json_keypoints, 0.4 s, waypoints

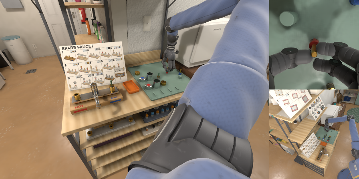R 379 -977 35, 0 0 -100, -82 57 0, 1, tips 0 -13 158, 15 12 160, -15 9 159. Base. Head -56 37. Camera 100 -82 520, 44 -66 -61, -83 -56 0
{"arm": {"points": [378.4, -977.0, 155.4, 387.5, -982.4, 35.4, 370.3, -970.6, 35.4], "thumb": [0.0, -13.0, 158.1], "index": [15.2, 11.9, 160.0], "middle": [-15.2, 8.9, 159.3]}, "base": [0.0, 0.0, 0.000], "head": [-0.979, 0.650]}

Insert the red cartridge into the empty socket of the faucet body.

{"arm": {"points": [378.8, -977.2, 162.5, 387.5, -982.4, 42.5, 371.0, -971.1, 42.5], "thumb": [0.0, -11.1, 157.1], "index": [15.2, 9.9, 158.9], "middle": [-15.2, 7.9, 159.3]}}
